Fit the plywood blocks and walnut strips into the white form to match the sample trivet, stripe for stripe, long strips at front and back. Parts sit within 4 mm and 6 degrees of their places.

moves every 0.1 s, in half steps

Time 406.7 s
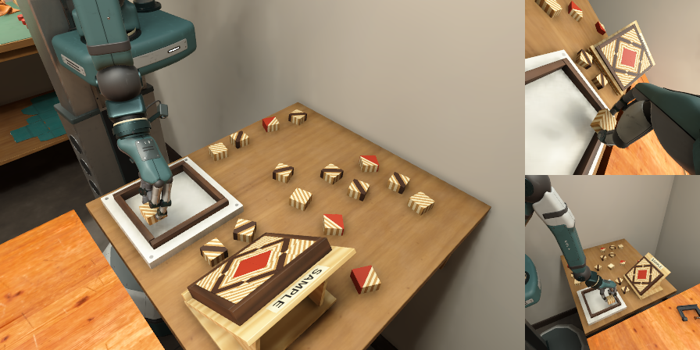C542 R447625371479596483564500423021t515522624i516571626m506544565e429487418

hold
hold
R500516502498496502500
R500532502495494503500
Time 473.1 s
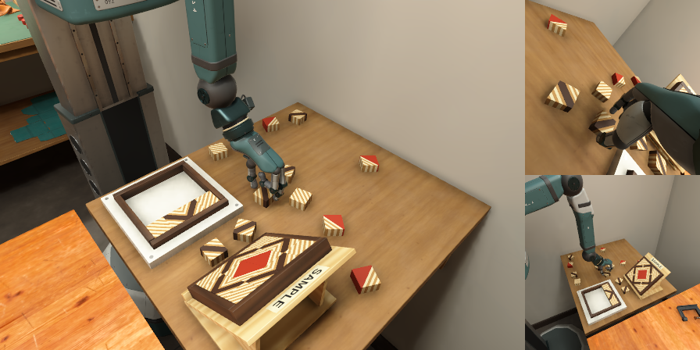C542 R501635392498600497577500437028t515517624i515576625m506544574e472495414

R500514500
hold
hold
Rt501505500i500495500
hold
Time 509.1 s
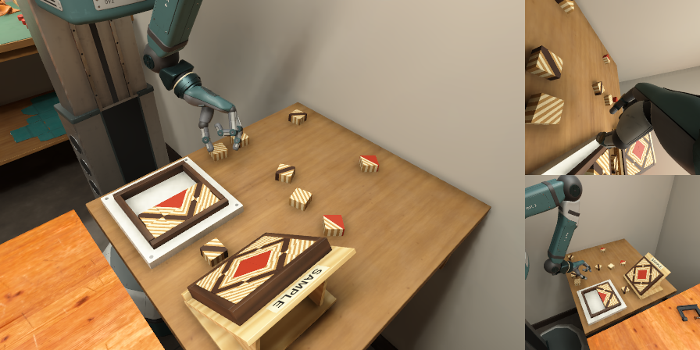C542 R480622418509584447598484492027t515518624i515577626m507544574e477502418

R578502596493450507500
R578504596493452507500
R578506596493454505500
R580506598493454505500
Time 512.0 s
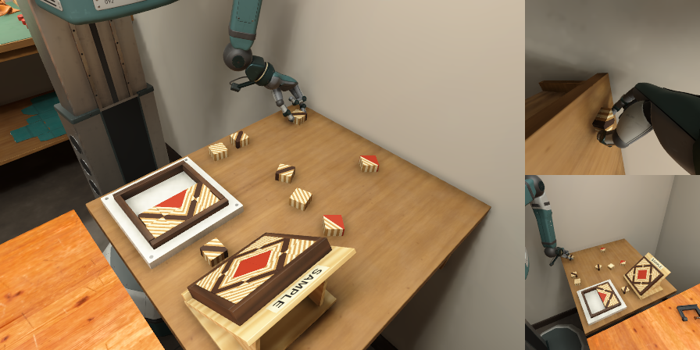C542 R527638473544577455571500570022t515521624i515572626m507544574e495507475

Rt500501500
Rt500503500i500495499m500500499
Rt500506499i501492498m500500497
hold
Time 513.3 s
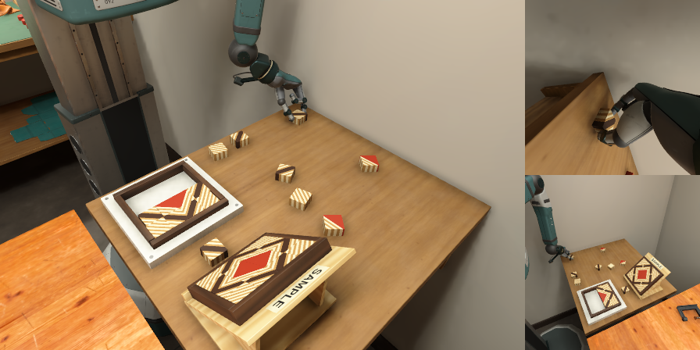C542 R527638473533585459578500562020t514522624i515570626m507544566e494503474

R504498499521524515500
R505498497521526515500
R503498495522526513500
R503498496520528510500t502507499m500501499
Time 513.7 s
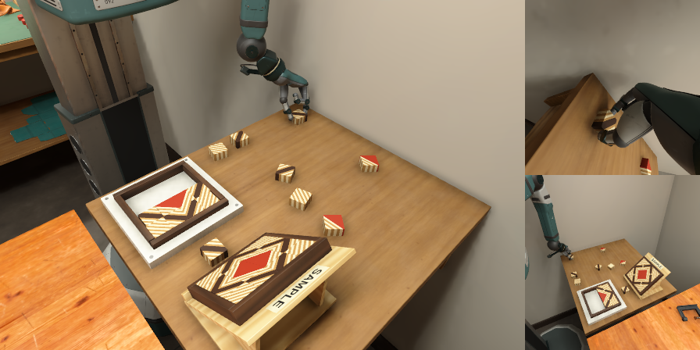C542 R527638473517593469588500547020t514522624i515570626m507544565e494499473

R503498496520528510500
R505498497521528508500
R503500496521528506500
R501496496519528506500
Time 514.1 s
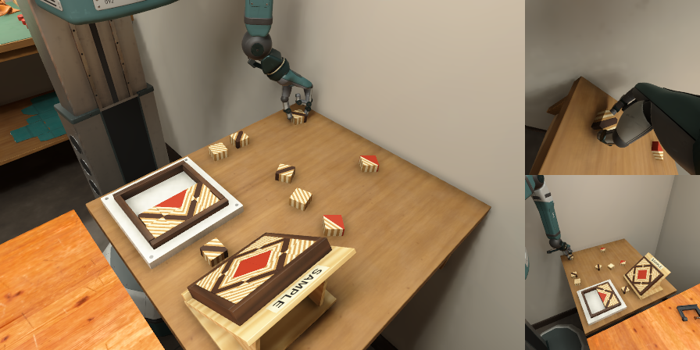C542 R527638473507598479595500530021t515521625i515570626m507545565e493497471

R497478495511518504500
R492458490504508501500
R469450471498506500500
R445450448498510500500
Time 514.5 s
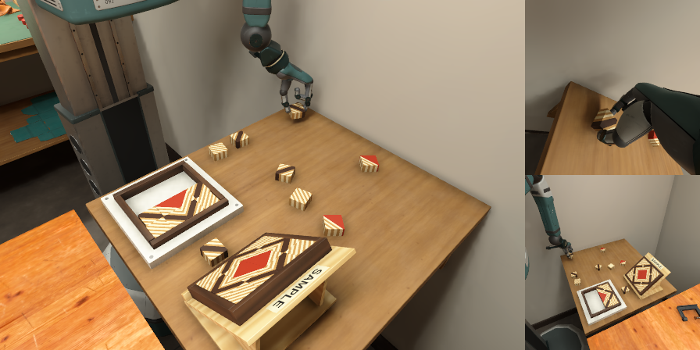C542 R526632471503599486598500519021t516521625i515570626m507545565e491490469

R427460430496514499500
R417470419496518499500
R413480417496520499500
R411484416496522501500
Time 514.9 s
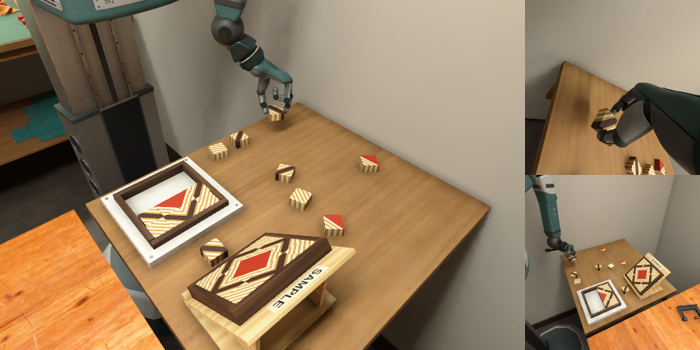C542 R510624457502599484600500508021t516521625i515570626m507545565e488484457

R412488414494524501500
R412490412494528501500
R410494410496530501500
R410494410494532501500
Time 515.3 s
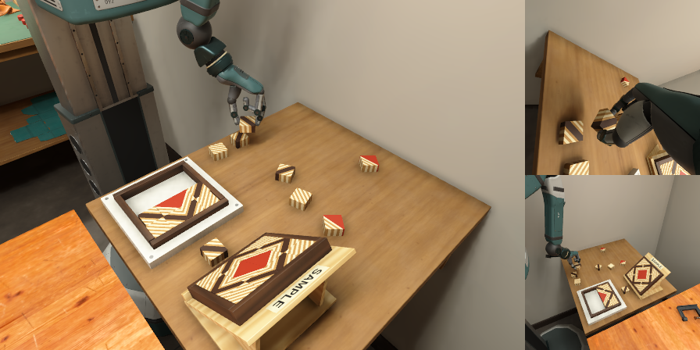C542 R492622440498598481599500489021t516521625i515570626m507545565e483484439

R410496412494534501500
R410498412495536503500
R410502412495538503500
R408502410495540503500
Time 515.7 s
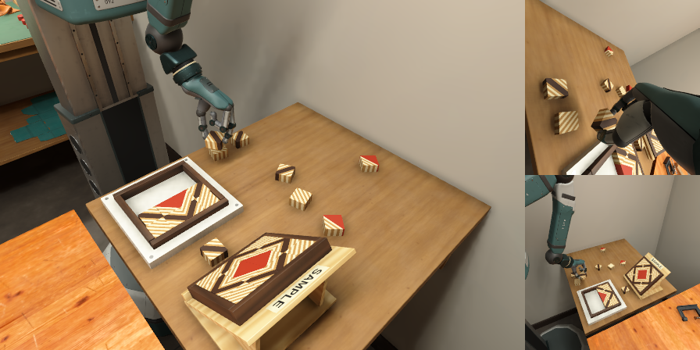C542 R471621420491597479592500461021t516521625i515570626m507545565e472486419

R408504410495540503500
R408504412495540503500
R408508412495538503500
R410510412495536505500
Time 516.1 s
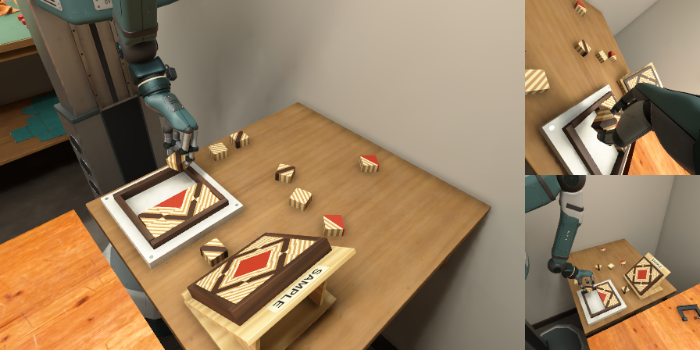C542 R455621404485597480580500439021t516521625i515570626m507545565e453487402

R417512419497532504500
R425514429497528504500
R440514443497520504500
R457512460497514504500
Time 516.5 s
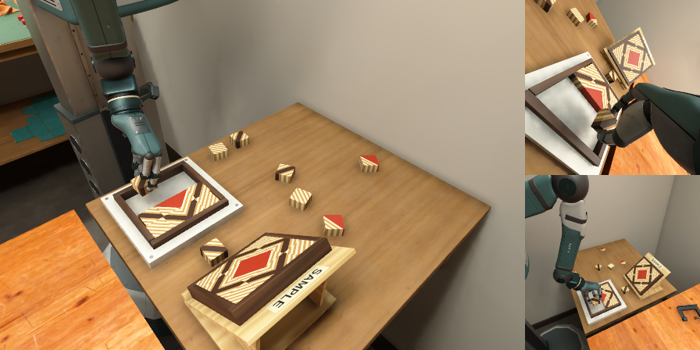C542 R438624389478596482564500423021t516521625i515570626m507545565e436488393

R476508479
hold
hold
hold
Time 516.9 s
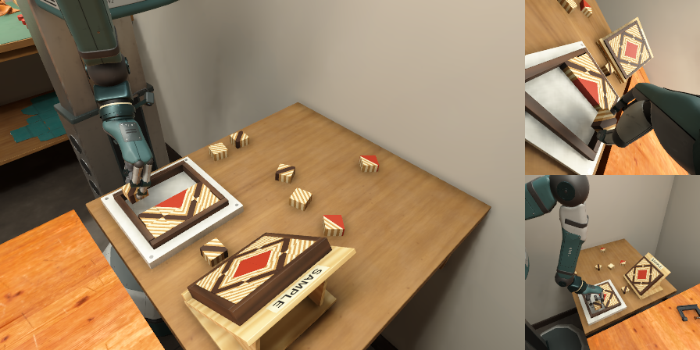C542 R434626385476595482561500421021t516521625i515570626m507545565e433489392

R498516498502504498500
R498532498506506499500
R498536498
R499530496
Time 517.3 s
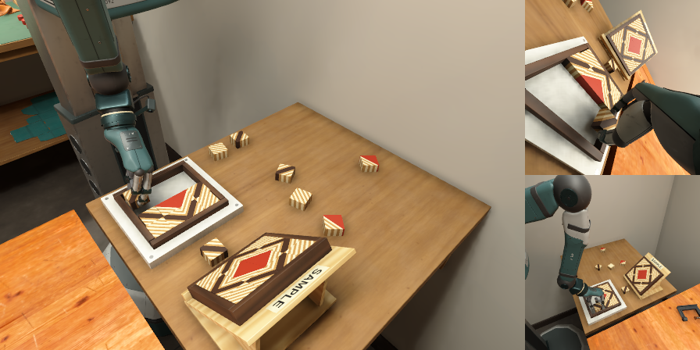C542 R434631385477596485559502419021t516521625i515570626m507545565e433493390

R498524498
R496516499t500506499i500495499
R498508498t500502500i500498500
R498504498496500499500t500499500i500501500
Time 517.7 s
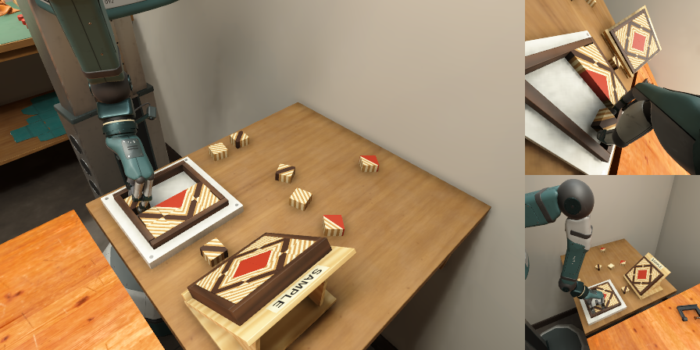C542 R434634384476596485559502419021t516521625i515570626m507545565e432497389

R498500502482500496500t499497500i500503500
R499494506469500492500t499496500i500504500
R500492508465500491500t500497500
R501492506465498491500t500499500i500502500m500499503
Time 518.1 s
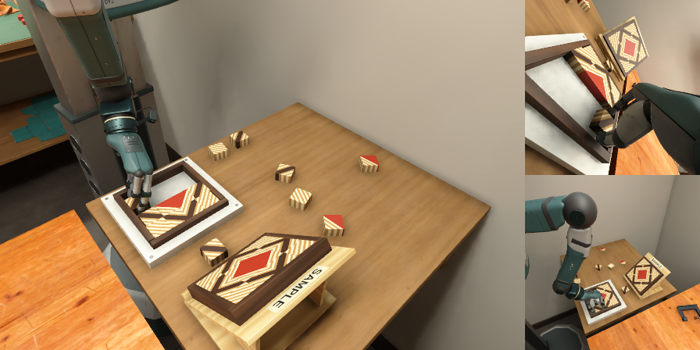C542 R433634384480594471559488420026t515518625i515574626m507545564e433506388

R507496495475498493500t500501500m500499505
R515500485485498495500m500500506
R519500479493498496500m500500506
R516500483498498498500
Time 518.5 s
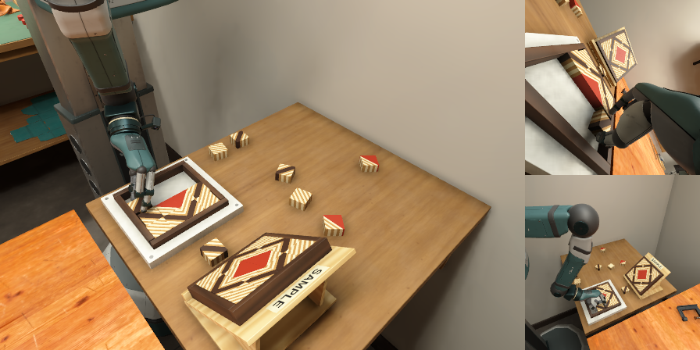C542 R436633382485589457559473424026t516518625i515575626m507544570e435513387

hold
R503500496
hold
hold
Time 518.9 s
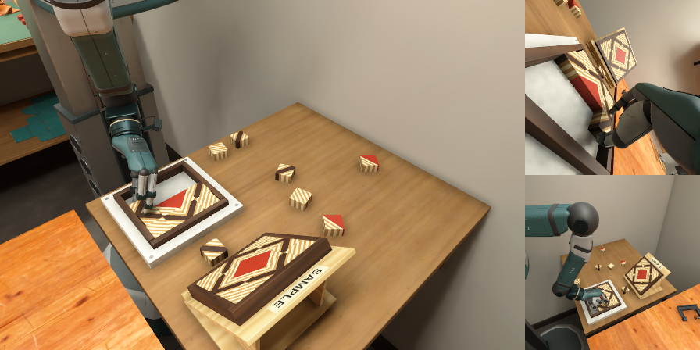C542 R437633380486589457559473424027t515517625i515575626m507544573e435512388

R497498504t500502499
R494494507t500503499
R502478509500498500500
R517462508502494500500t500499500i500501500
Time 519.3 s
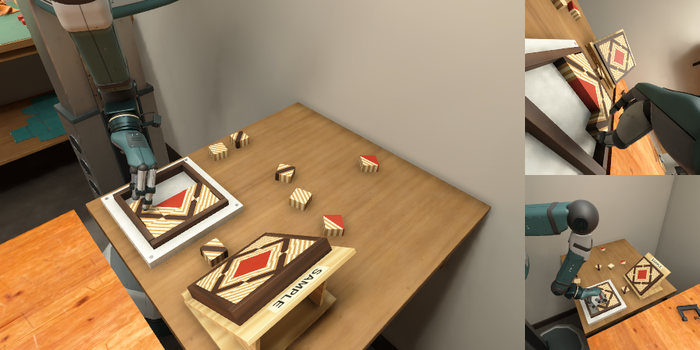C542 R437630382486589457560473425025t515520624i515575626m507544573e435510388

R552460517504484501500m500500501
R585470526506474501500
R608478533508466502500
R617484535507464504500t500499500
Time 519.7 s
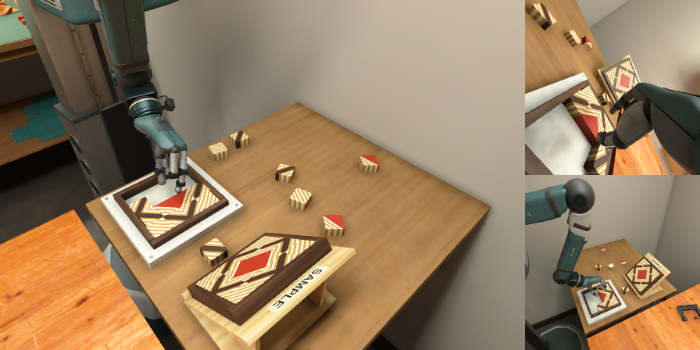C542 R456624387493591459574477437027t515518624i515576626m507544574e448500395

R621490535507464504500
R621494535508466502500
R623494536508468502500
R623496538507468504500
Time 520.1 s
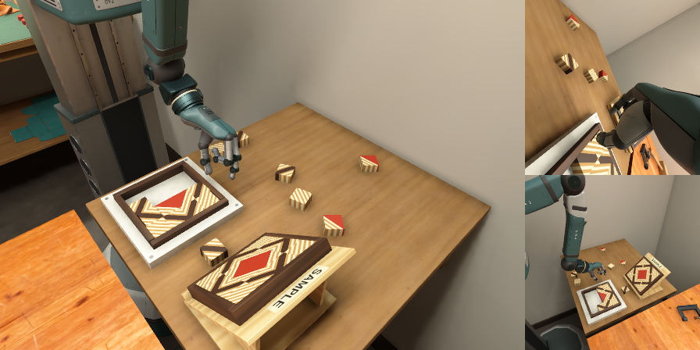C542 R481622394500593462588482456027t515518624i515576626m507544574e464492408

R623498538507470506500
R625500538507472506500
R625500538507476506500
R625500538507478506500
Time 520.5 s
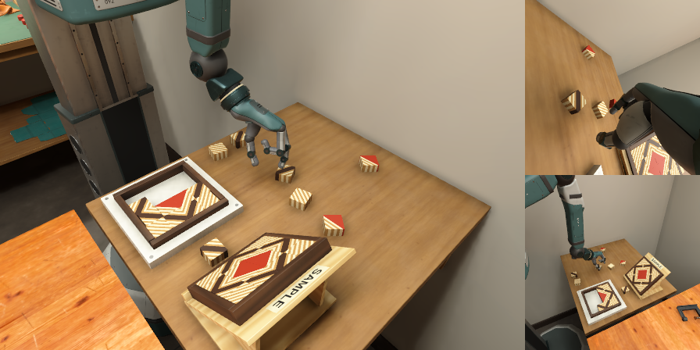C542 R503623401503594467595487471027t515518624i515576626m507544574e475487422

R625502538507478506500
R622504540507480506500
R622506540505482505500
R623508538505484505500
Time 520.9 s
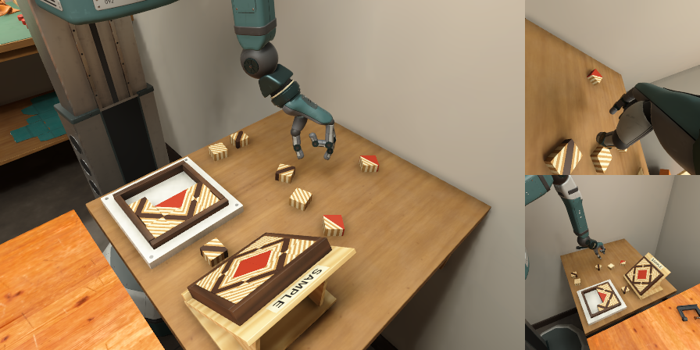C542 R532624409503596472599493486027t515517624i515576626m507544574e482488432

R621510537505484505500
R619510539505486507500
R611512535505488505500
R599514533503490505500
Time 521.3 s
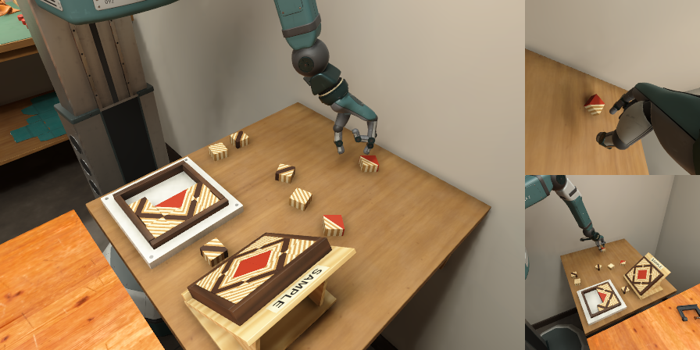C542 R556626416500597475600498496027t515517624i515576626m507544574e488496440

R578514526502492502500
R556512518502494502500
R529508510
hold
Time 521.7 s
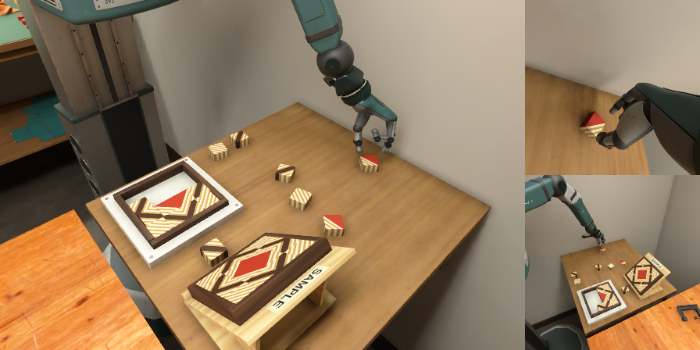C542 R566629419499597476600501499027t515517624i515576626m507544574e491503443

hold
hold
R500518502
R500536500
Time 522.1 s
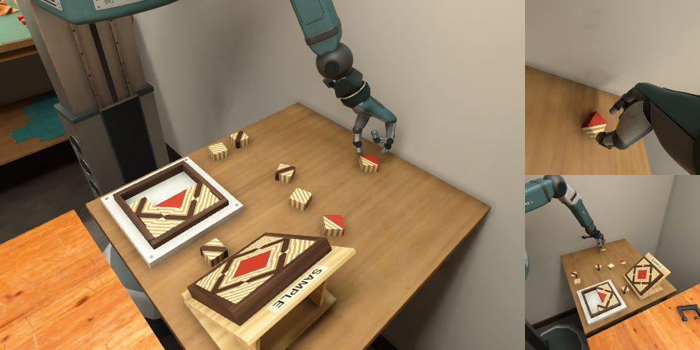C542 R566631420500597476600500499027t515517624i515576626m507544574e491505443

R500540500
R500530500
R500520502
R500512500
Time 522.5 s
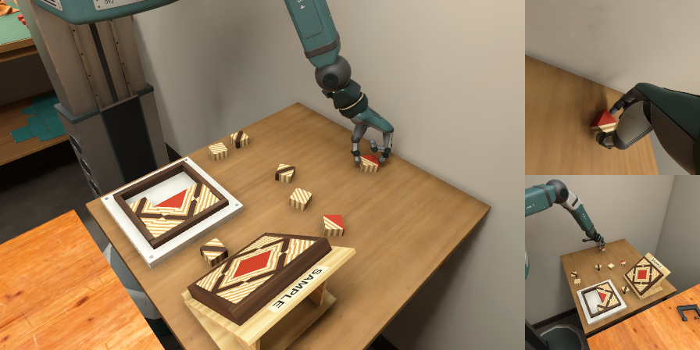C542 R566637420500597476600500499027t515517624i515576626m507544574e492511443

hold
hold
Rt500505500i500494499
hold
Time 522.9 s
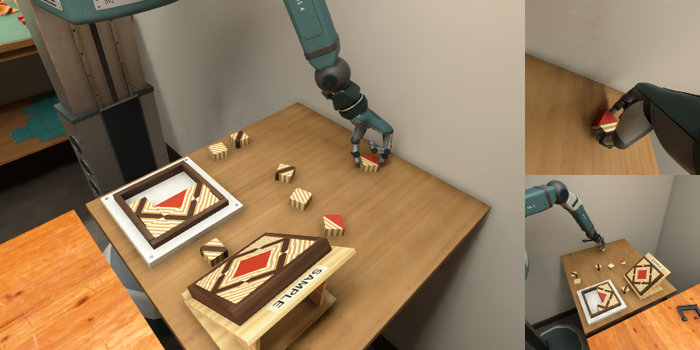C542 R566637420500597476600500499024t515519624i515573625m507544574e492511443

R500500500i500494500
Rt500499500i500501500
Rt500503500i500497500
Rt500506499i501494499m500500497
hold
Rt501507499i501493499m500500497
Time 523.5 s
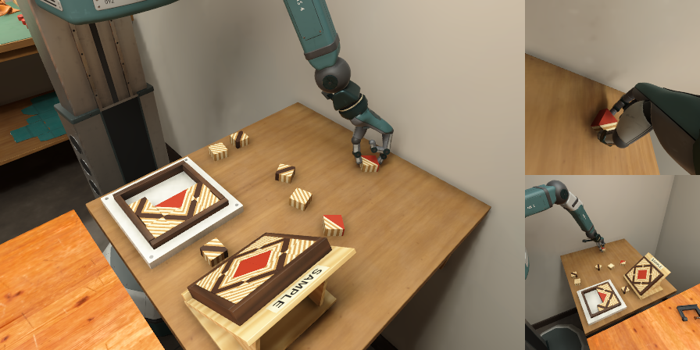C542 R566637420500597476600500499020t515522624i516571625m507544571e492512443

Rm500500497
Rm500500497
Rm500500497
R500496500m500500497
R496478499
